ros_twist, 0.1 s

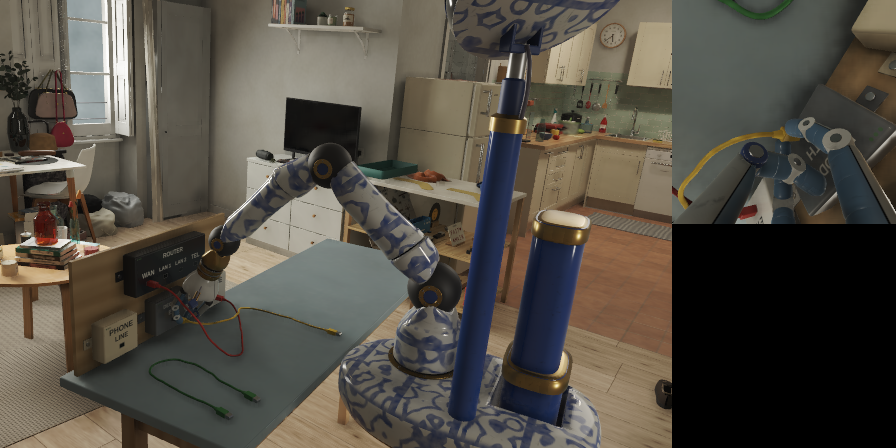R 663 72 62, 43 4 -90, 90 -6 43, 20, tips 0 28 102, 12 3 147, -12 6 148. Base. Camera -215 1099 710, 41 -87 -27, -89 -44 8

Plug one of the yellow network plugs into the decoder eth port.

twist: {linear: {x: -0.001, y: -0.002, z: -0.003}, angular: {x: 0.00, y: 0.00, z: 0.00}}
gripper: {position: 0.006}
thumb: {thumb_x: 0.000, thumb_y: 0.000, thumb_z: 0.000}
index: {index_x: 0.000, index_y: 0.000, index_z: 0.000}
middle: {middle_x: 0.000, middle_y: 0.000, middle_z: 0.000}
cmd_vel: {linear: {x: 0.000, y: 0.000}, angular: {z: 0.00}}
